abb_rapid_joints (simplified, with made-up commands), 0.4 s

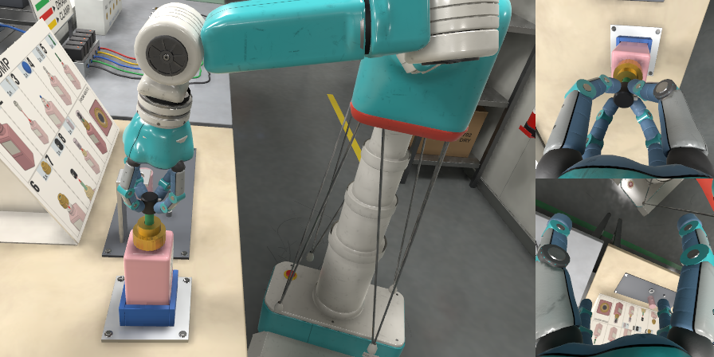R joints 103 26 -54 109 -70 104 -161, 281 -5 359, 0 0 -100, 0 100 0, 126, tips 0 -73 123, 72 0 123, 0 72 123, -72 0 123. L joints 45 111 -62 86 -66 68 -126, 352 661 219, 14 -1 -99, -39 -92 -4, 19, tips 0 14 123, 15 0 123, 0 -18 123, -17 0 123. Torso joints 470. Base. Camera 136 1101 591, 12 -82 -56, -96 -24 14
T_ROB_R: MoveAbsJ [102.7,26.5,-54.3,109.4,-69.7,103.7,-161.0], v10, fine, tool0;
T_ROB_R: g_MoveTo 126.1;
T_ROB_R: Set_thumb [0.0,-72.5,123.2];
T_ROB_R: Set_index [72.4,0.0,123.3];
T_ROB_R: Set_middle [0.0,72.4,123.3];
T_ROB_R: Set_ring [-72.4,0.0,123.3];
T_ROB_L: MoveAbsJ [45.4,111.0,-62.0,85.9,-65.7,68.3,-126.0], v10, fine, tool0;
T_ROB_L: g_MoveTo 18.6;
T_ROB_L: Set_thumb [0.0,14.0,123.1];
T_ROB_L: Set_index [15.0,0.0,122.8];
T_ROB_L: Set_middle [0.0,-18.1,123.5];
T_ROB_L: Set_ring [-17.0,0.0,123.2];
Set_torso [469.5];
Set_base [0.0,0.0,0.0];

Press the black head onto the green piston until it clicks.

T_ROB_L: MoveAbsJ [45.3,110.9,-62.1,86.0,-65.6,68.2,-126.1], v10, fine, tool0;
T_ROB_L: g_MoveTo 30.0;
T_ROB_L: Set_thumb [0.0,21.0,122.8];
T_ROB_L: Set_index [20.8,0.0,122.7];
T_ROB_L: Set_middle [0.0,-22.3,123.4];
T_ROB_L: Set_ring [-21.6,0.0,123.0];
Set_base [-0.2,0.0,0.0];
